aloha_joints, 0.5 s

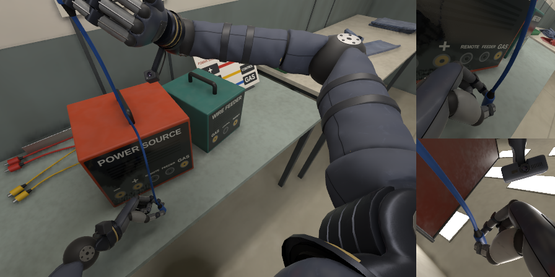R joints 101 46 -94 95 37 75 -30, 454 -51 619, 14 78 61, -99 17 1, 4, tips 18 33 124, 18 60 125, 6 45 63, -10 43 56, -22 42 51. L joints 13 25 -45 99 69 -31 22, 432 -58 61, -25 -83 -50, -95 31 -4, 3, tips 15 -34 124, 15 -61 125, 7 -44 65, -9 -41 57, -21 -40 52. Torso joints 749. Base. Head -31 46. Camera 119 -42 662, 60 -36 -72, -52 -85 0
[0.232, 0.436, -0.779, 1.724, 1.213, -0.546, 0.386, 0.03, 0.015, -0.034, 0.124, 0.015, -0.061, 0.125, 0.007, -0.044, 0.065, -0.009, -0.041, 0.057, -0.021, -0.040, 0.052, 1.757, 0.804, -1.644, 1.655, 0.654, 1.318, -0.520, 0.04, 0.018, 0.033, 0.124, 0.018, 0.060, 0.125, 0.006, 0.045, 0.063, -0.010, 0.043, 0.056, -0.022, 0.042, 0.051, 0.749, 0.000, 0.000, 0.000, -0.549, 0.798]

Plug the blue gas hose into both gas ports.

[0.237, 0.458, -0.775, 1.773, 1.176, -0.557, 0.392, 0.00, 0.017, -0.053, 0.117, 0.019, -0.043, 0.118, 0.007, -0.045, 0.063, -0.010, -0.043, 0.055, -0.022, -0.042, 0.051, 1.776, 0.843, -1.664, 1.627, 0.610, 1.363, -0.438, 0.00, 0.019, 0.052, 0.117, 0.019, 0.042, 0.118, 0.006, 0.045, 0.063, -0.010, 0.044, 0.055, -0.021, 0.041, 0.051, 0.749, 0.000, 0.000, 0.000, -0.549, 0.799]
